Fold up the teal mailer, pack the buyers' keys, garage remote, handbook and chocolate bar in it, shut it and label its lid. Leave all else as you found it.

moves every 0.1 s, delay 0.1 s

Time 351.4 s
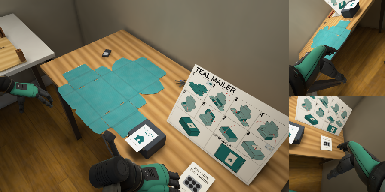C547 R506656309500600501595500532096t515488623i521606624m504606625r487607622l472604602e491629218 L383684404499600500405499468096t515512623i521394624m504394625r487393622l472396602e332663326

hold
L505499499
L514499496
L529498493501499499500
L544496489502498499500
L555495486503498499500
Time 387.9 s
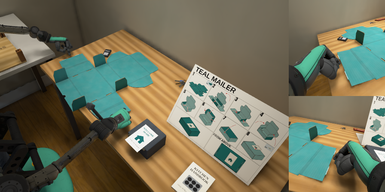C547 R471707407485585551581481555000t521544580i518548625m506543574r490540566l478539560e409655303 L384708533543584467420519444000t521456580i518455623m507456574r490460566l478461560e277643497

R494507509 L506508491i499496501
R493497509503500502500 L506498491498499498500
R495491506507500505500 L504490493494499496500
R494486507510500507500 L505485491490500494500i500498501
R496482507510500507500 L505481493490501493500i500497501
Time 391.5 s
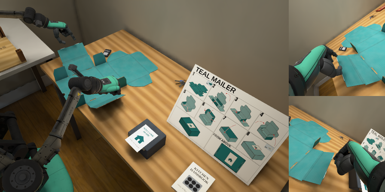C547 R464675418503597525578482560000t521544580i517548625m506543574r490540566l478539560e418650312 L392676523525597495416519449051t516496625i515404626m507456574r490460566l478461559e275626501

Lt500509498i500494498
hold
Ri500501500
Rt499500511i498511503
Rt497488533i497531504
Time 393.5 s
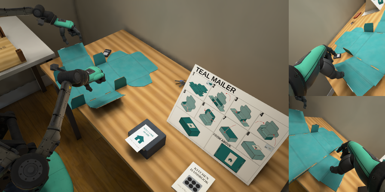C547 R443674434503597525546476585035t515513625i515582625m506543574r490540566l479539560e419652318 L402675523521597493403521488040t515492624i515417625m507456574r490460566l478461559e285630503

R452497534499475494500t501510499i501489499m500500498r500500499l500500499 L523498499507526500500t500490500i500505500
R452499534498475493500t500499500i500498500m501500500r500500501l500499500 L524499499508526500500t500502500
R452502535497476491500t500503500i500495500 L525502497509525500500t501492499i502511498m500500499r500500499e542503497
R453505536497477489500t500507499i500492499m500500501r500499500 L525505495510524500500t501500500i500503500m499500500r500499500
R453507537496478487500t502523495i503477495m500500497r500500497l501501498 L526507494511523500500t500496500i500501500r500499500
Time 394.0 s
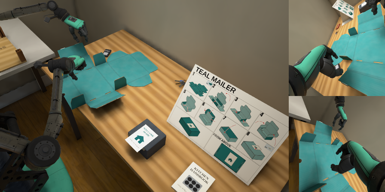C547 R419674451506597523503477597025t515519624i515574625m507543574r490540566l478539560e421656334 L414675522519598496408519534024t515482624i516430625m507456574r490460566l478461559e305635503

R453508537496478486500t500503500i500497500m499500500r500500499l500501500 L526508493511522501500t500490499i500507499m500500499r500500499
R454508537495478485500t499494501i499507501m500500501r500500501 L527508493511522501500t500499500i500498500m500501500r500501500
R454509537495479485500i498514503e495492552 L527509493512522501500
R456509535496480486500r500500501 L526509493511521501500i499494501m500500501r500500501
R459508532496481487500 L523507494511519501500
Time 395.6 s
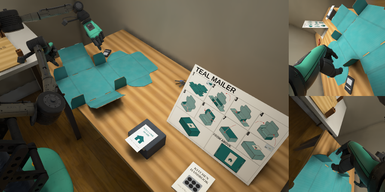C547 R385681480531593520445500583022t514521624i515573626m506543574r490540566l478539560e416651375 L434682517520597513444500583023t515480624i515427626m506456574r490460566l478461559e345629488

Re506513506 Le491517513
R500499500e506514507 L500499500e492517513
R500499500e506513506 Le494515511
Re505511506 L499499499e496513508
R500499500 L499500499e498509506
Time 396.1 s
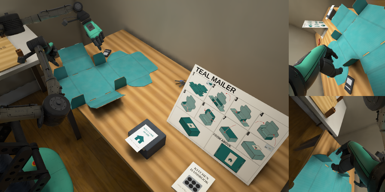C547 R385681480530593520445500583022t514521624i515573626m506543574r490540566l478539560e419659379 L434682517520597513444500583023t515480624i515427626m506456574r490460566l478461559e341638495

hold
L500499500
hold
hold
hold
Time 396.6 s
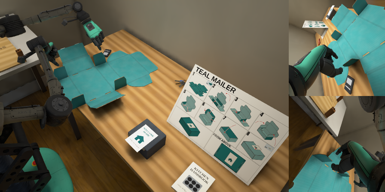C547 R385681480531593520445500583022t514521624i515573626m506543574r490540566l478539560e419659379 L434682517520597513444500583023t515480624i515427626m506456574r490460566l478461559e340639495

hold
R500504500500499500500t501505500i500494500 L500505499t500495500i500506500
R499509500 L500510499
R499518501t500505500i500494500 L500517499t500495500i500506500
R500523501t500504500i500494500 L500523499t499496500i500506500
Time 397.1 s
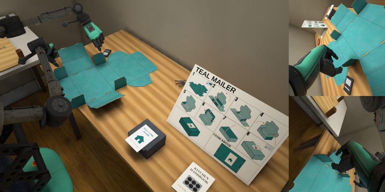C547 R385684480530593521444500583015t515525624i515568626m506543574r490540566l478539560e419661379 L434686517520597513444500583016t515475624i515432626m506456574r490460566l478461559e340640495

R500525501t500504500i500494500 L500526499t499496500i500506500
R500523501501499499500t500504500i500494500 L501523499t500496500i501506500
R500517501t500504500i501494500 L500515499t500496500i501506500
R500509500t500504500i501494500 L500508500t500496500i500506500
R499503500t500504500i501494500 L500503500t500496500i500506500
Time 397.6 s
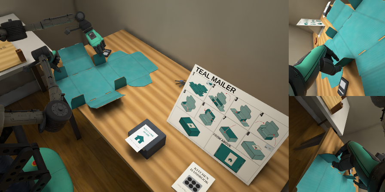C547 R385694481531593521443500582006t515530624i516560626m506543574r490540566l478539560e417664377 L434695517520597513444500583007t515470624i516440626m506456574r490460566l478461559e341644494

Rt500504500i501494500 Lt500496500i501506500
Rt500504500i501494499 Lt500495500i501507499
Rt500504500i501495499 Lt500495500
Rt500504500i500496499 Lt500495500
Rt500505500i500498500 Lt500499500i500501500
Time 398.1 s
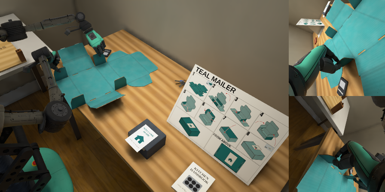C547 R385694481531593521443500582000t515536625i517552626m506543574r490540566l478539560e417665377 L434696517520597513444500583000t515464625i517448625m506456574r490460566l478461559e341644493

Rt500508497i501493497m500500499 Lt502484494i503516493m500500498r500500498l501499499
Rt502523490i504476488m500500497r500500498l501500498 Lt504470485i507531482m500500497r500500497l501499498
Rt505536479i508463475r500500497 Lt506460476i509540472m500500497l501499497
Rt506539476i509462472m500500497l501500497 Li509538473m500500497r500500497
Ri508461472m500500497r500500497 Li509538473m500500497r500500497l500500498
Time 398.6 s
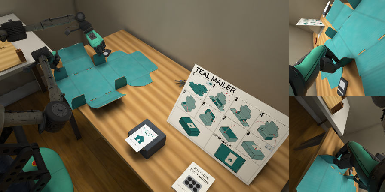C547 R385694481531593522443500582000t516540623i517551625m506543572r490540564l479540558e417665377 L434696517520597513444500583000t516461624i517450625m506456571r490460564l479460557e341644493

Rt506538477m500500497r500500497l501500498 Lm500500497r500500497l500500498
Rm500500497r500500497l500500498 Lm500500497r500500497l500500498
Rt506537478i509461472m500500497r500500497l500500498
Lm500500497r500499497l500499498
R502498502499500501500m500500497r500501497l500501498 L498499498
R506496504 L494497496i509539472m500500497r500499498l500499498
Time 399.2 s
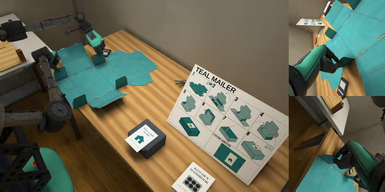C547 R385694481531593522443500582000t515540623i517551625m507544567r490540560l479540554e417665377 L434696517520597513444500583000t516461623i517450625m506456567r490460559l478460554e341644493

R512493508498500503500m500500497l500501498 L488494492
R518493512497500504500 L482492489m500499498r500499498l500499498
R522493515497500505500m500501498r500501499l500501498 L480494487
R525496517497501504500 L481496487
R525501517497501504500 L486498490r499498499
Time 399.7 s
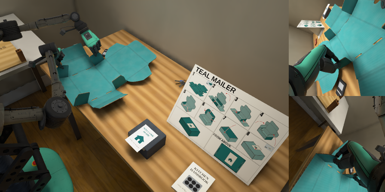C547 R391691486524595517443500582000t516540623i517550625m507544563r490541557l478541551e417661381 L428693512521597514444500583000t515460623i517450625m506455563r490458556l478458551e328648499

R525504517497500505500t505537478r499501499
R525508515497500505500
R523511514497500504500
R520515513497500504500e494492514
R518517512497500504500e495489514 Lt506465479
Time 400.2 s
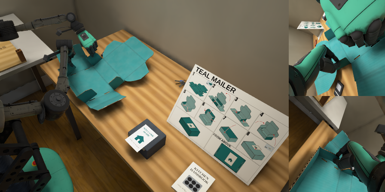C547 R401695492517598512443500582000t516540623i517551625m507545563r490542556l478542551e415659386 L426693511521597514444500583000t514459623i517450625m506455563r490457555l478458551e326648500

R515517509498501503500e496490511 L498500499
R511514506499501501500e497493508
R505506503e501494503 L496500497
R501498499e505495498 L493501495e493498504
R496491496502500497500e510496493 L489503492
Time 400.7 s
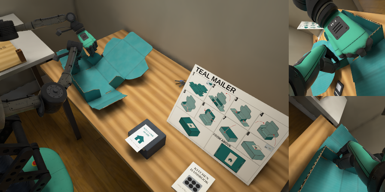C547 R406701496511599508443500582000t516540623i517551625m507545563r490542556l478542551e414654391 L425693510521597514444500583000t514459623i517449625m506455563r490457555l478458551e325648501

R491485493503500495500 L484505488t507465479i510541471
R487482490503500495500 L480509485
R485483489503500495500 L479513486
R485487489503500496500 L480519488
R487491491503500497500 L483524489
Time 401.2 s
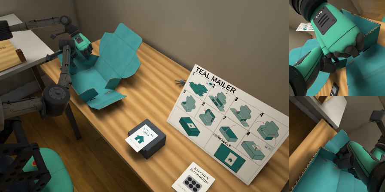C547 R400694492518598513443500582000t516540623i517551625m507545563r490542556l478542551e419653385 L417695505521597514444500583000t515459623i517448625m506455563r490457555l478458551e314650503

R490495493501500498500 L486526492
R493497495500500498500 L491524495
R496498498 L495519499
hold
Lt505465480i510542470
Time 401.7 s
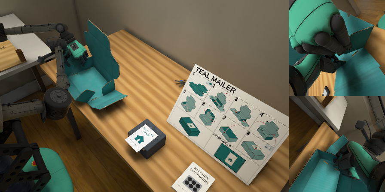C547 R397692489522596515443500582000t516540623i517551625m507545563r490542556l478542551e420653383 L412702501521597514444501583000t516459623i517448625m506455563r490457555l478458551e310652503

hold
hold
Rt501520492i504478489
Rt500501500i500499500
Rt500499500i500501500
Rt500499500i499502500
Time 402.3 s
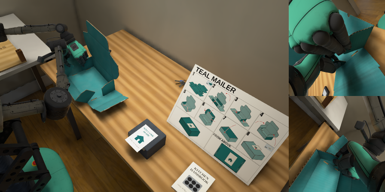C547 R396692489522596515443500582000t516538624i517553626m507545563r490542556l478542551e420653383 L412703501521597514444501583000t516459623i517448625m506455563r490457555l478458551e310652503

Rt500499499i500501499 L500506501
Rt500498499i500502499
Rt500492500i499510500m500499504r500500503l500499503
Rt499486501i498518500r500499504 Lt504466480i510543469
Rt500489501i499515501m500499508r501497505l501498506
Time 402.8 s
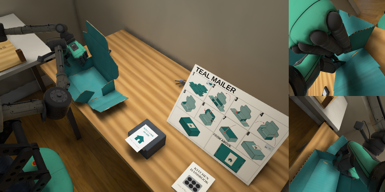C547 R396692489522597515443500582007t515530624i516562625m507544566r490542559l478541553e420653383 L412703501521597514444501583000t516459623i517448625m506455563r490457555l478458551e310652503

Rr500499506l500499504
Rt500498500i500502500l500500504
Rm500500502r500501503l500500503
Rm500500502r500500502l501500504
Rm500500502
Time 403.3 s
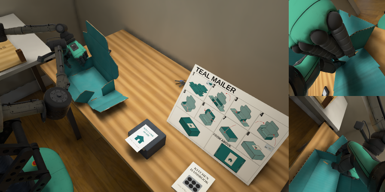C547 R396692489522596515443500582018t515524624i515570625m507543572r490540565l478540559e420653383 L412703501521597514444501583000t516459623i517448625m506455563r490457555l478458551e310652503

Rm500500502r500500501l501499503
R501499500
R500496500
R498492499
R496485497
R494477495500500501500
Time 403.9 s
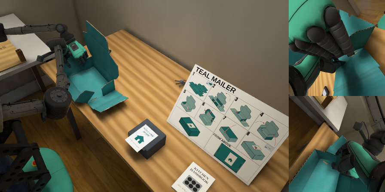C547 R396689488522596515443500582018t515524624i515570625m507543574r490540566l479539562e421652383 L412703501521597513444501583000t516459623i517448625m506455563r490457555l478458551e310652503

R498474489500501504500l500500499
R506475480501501509500
R518480470502502515500e518504465 Lt504466481i510543468
R528486462502503520500l500500499
R534493456504504522500
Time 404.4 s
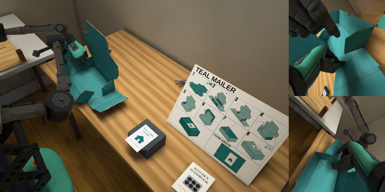C547 R397678481512598516445493583018t515524624i515570625m507543574r490540566l479539561e426652375 L412703501521597514444501583000t516459623i517448625m506455563r490457555l478458551e310652503

R536499454506503519500
R537505453508501514500
R537509454509500510500
R536511455510500508500
R534511456510500507500
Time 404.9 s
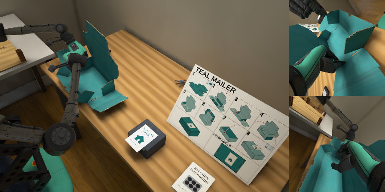C547 R414678456484594530453466582018t515524624i515570625m507543574r490540566l479539560e428662340 L412703501521597514444501583000t516459623i517448625m506455563r490457555l478458551e310652503

R529510463509500506500
R522508473506500505500
R514505485503500503500e496500485
Re499498493
hold
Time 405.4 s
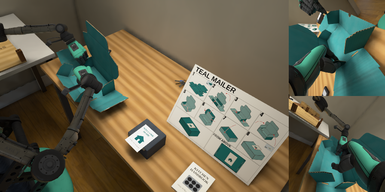C547 R425681442477589541457453577018t515524624i515570625m507543574r490540566l479539560e425665328 L412703501521597514444500583000t516459623i517448625m506455563r490457555l478458551e310652503

R500501501
hold
hold
Lt503467482i510543468
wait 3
R501501501t504502500i500503501m499500502
Rt528515498i500519500m499501515r500499505l500500501
Rt548535485i502548491m497530546r498509535l499501514
R500500501t548553469i508561478m497582544r494551554l493522540
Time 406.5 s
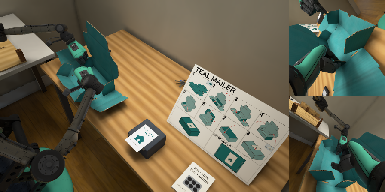C547 R425681442477589540457454577017t531530624i515581626m506543583r490539569l479539561e425664328 L412703501521597514444500583000t515459623i517449625m506455563r490457555l478458551e310652503

Rt522561456i508549476m499602515r493595533l482564537
Rt495550462i509524483m501579487r494595498l480578513
Rt487529477i505508493r498559477l487559490
Ri503506493m500510491l496524486
Rt494504499m500506493r500506494l501508493 Li510544467
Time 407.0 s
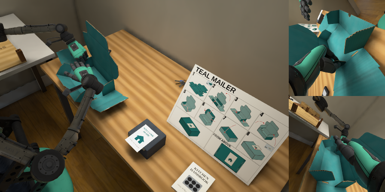C547 R425681442477589540456454577027t560601575i526639602m504648608r482642601l460615592e425664328 L412703501521597514444500583000t515459623i517449625m506455563r490457555l478458551e310652503

R501505500l500506494
R501513500501499500500t497501501l501504496
R500527499t499501500l500503497
R500541498500498500500
R501546498500498500500t501500499
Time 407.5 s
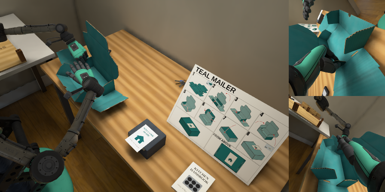C547 R425686442477588541456453576030t556604575i526643596m504653602r482645597l460622586e423666327 L412703501521597514444500583000t515459623i517448625m506455563r490457555l478458551e310652503

R503542500t500500499
R506533503500499500500
R509523506499500501500e500504512
R512515510498500502500r500500499
R515511513497500503500
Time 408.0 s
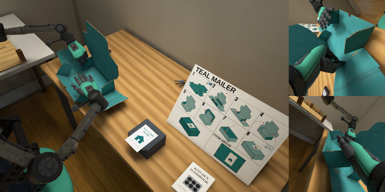C547 R427705442475588541454452575029t555604574i526643596m504653602r482645597l460623585e420672331 L412703501521597514444500583000t515459623i517449625m506455563r490457555l478458551e310652503

R516514514496500505500t500500501r500499500
R516518514495500506500r500500501
R513520512495500506500t500500501r500500501
R510520510496500505500
R506518508497500504500t501499501r500499500
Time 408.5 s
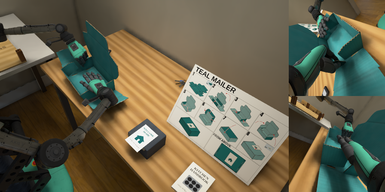C547 R435707448467588534459454579029t555605574i526643596m504653602r482645597l460623585e422671343 L412703501521597514444500583000t515459623i517449625m506455563r490457555l478458551e310652503

R503516505499500503500t502499501
R500513502500500501500r500499500
Rr500499500
Rt502499500r500503496
hold
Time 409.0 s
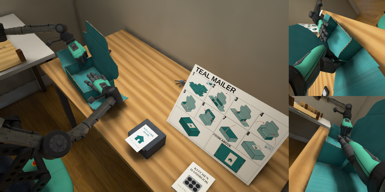C547 R437709451463588531461455580029t554604575i526643596m504653602r483640603l460623585e423670350 L412703501521597514444500583000t515459623i517449625m506455563r490457555l478458551e310652503

Rt504499500
R497511499
Rt504498500 Lt502476489i507534479
Rt502499500 Lt500493498i502511496
Rt504498500 Lt500501500i500499500
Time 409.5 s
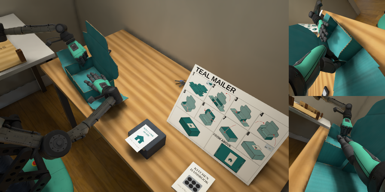C547 R437709451463588531461455580029t555604574i526643596m504653602r483642602l460623585e423670350 L412703501521597514444500583000t515460623i517449625m506455563r490457555l478458551e310652503

Li500498500
Lt500501499i499497500
Li500498500
Rt502499500 Lt501506500i499492500m500500502r500501502l500501501
Lt501513501i499487500m500501506r500502504l500502504
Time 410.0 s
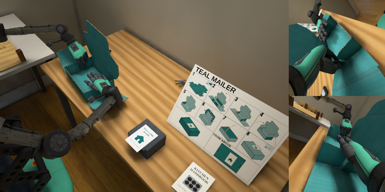C547 R437709451463588530461456580029t556604574i526643596m504653602r483642602l460623585e423670350 L412704501520597514444500583000t515463623i516446625m506455563r490457555l478458551e310652503

Lt500518501i498483500r501503505l501503504
Rt504498501 Lt500512501i499487500m500501511r500502506l501501505
Lm500500509r500501504
Lt500501500m499499510l501500502
Rt502499500 Lm499499509r500500502l500500502
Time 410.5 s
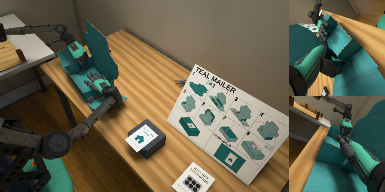C547 R437709451463588530460456580030t556604574i526643596m504653602r483642602l460623585e423670350 L411703501521597514444500583022t515480624i515428625m507457570r490460562l478460556e310652503

Lm499498510r500500502
Lm500499510r500500502l500500502
Rt502499500 Lm500498509r500500502
hold
L501505503m500499505
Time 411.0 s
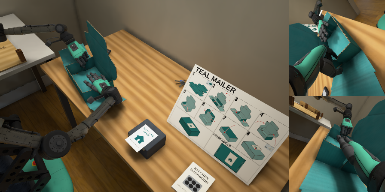C547 R437709451463588531460455580029t556604574i526643596m504653602r483642602l460623585e423670350 L412703501521597514444500583023t515480624i515427625m506457577r490460566l478461559e309652503

Rt503499501 L501502503499499503500
L501494502497498505500
Rt501499501 L501484502495498507500
Rt501500500 L500471501493497510500
L498462501492495511500m500501497
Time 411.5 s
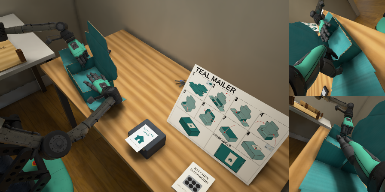C547 R437710451464588531460455580030t556603575i526643596m504653602r483642602l460623585e423670349 L411698501514599510442500582023t515480624i515427625m506456581r490460566l478461559e313650503

R498509498t501500500 L492463504491491510500m500501496e503483505
L485469508490486507500m500501496
L476476514489479503500
Rt502499500 L470481518489474500500m500500498
L465485521489471499500m500500498
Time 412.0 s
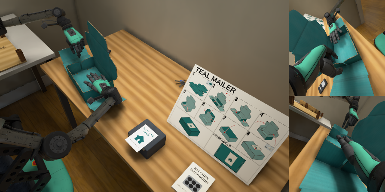C547 R437710451464588532460455580029t556604574i526643596m504653602r483642602l460623585e423671349 L405683503503600496427505568023t515480624i515427625m506457577r490460566l478461559e308644505

Rt501499500 L465485521489470498500
L466486520490471498500m500500498
L469487518491474498500
Rt501500500 L476490514493480498500
Rt503499500 L485494509495487499500
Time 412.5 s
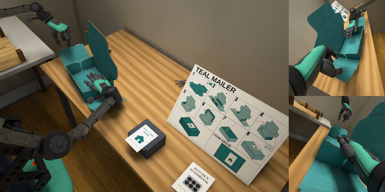C547 R437710451464588531460455580029t555604574i526643596m504653602r483642601l460623585e423671349 L388675513512598482404516523023t515480624i515427625m506457574r490460566l478461559e281637504

Rt502499500 L493498504497494500500
Rt501499500 L499500502
hold
Rt500500501
Rt501500500
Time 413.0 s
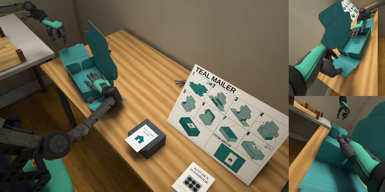C547 R437710451464588531460455580029t555604574i526643596m504653602r483642601l460623585e423671349 L384674515515597479402518511023t515480624i515427625m506457574r490460566l478461559e275634503

Lt500501500i500498500m500500501
Rt501499500 Lt500509502i501489502m499499512r500500504l501501502
Rt502499500 Lt500520502i501481502m498483537r499497528l502504515
Lt500528499i504474499m497453547r497469552l499488540
Rt503499500 Lt500524497i505479497m498441537r497444550l494456546
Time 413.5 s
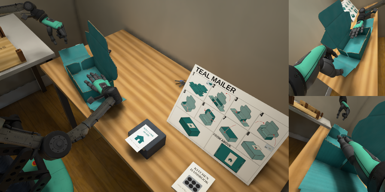C547 R437710451464588531460455580029t554604574i526643596m504653602r483642601l460623585e423671349 L384674515515597479402518511037t515488626i516416627m505456589r490461573l479463563e275634503

Li505486497m500453515r498437527l491434528
Rt500499500 Lm501479501r500464505l492446504
Rt500499500 Lm500492499r501482498l499475495
Ll501494497
Rt504498501 Ll501498499
